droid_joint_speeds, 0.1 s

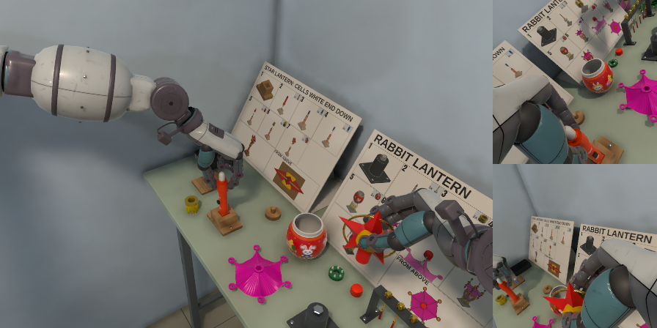R joints 37 61 -26 110 82 -47 39, 660 -254 272, -2 71 -71, 100 3 0, 28, tips 22 32 153, 30 80 154, 6 80 154. L joints 96 41 -104 84 101 -37 -22, 769 120 143, -1 1 -100, -53 85 1, 10, tips 21 -35 153, 24 -75 155, 9 -56 78. Torso joints 546. Base. Camera 156 -290 770, 69 39 -61, 49 -87 0

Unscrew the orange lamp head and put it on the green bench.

[-0.01, 0.00, -0.01, 0.00, 0.00, 0.00, 0.00, 0.89, 0.000, 0.000, 0.000, 0.000, 0.000, 0.000, 0.000, 0.000, 0.000, 0.28, -0.02, -0.45, 0.28, -1.12, 0.28, 1.96, 1.00, 0.000, 0.000, 0.000, 0.000, 0.000, 0.000, 0.000, 0.000, 0.000, 0.002, 0.000, 0.000, 0.00]
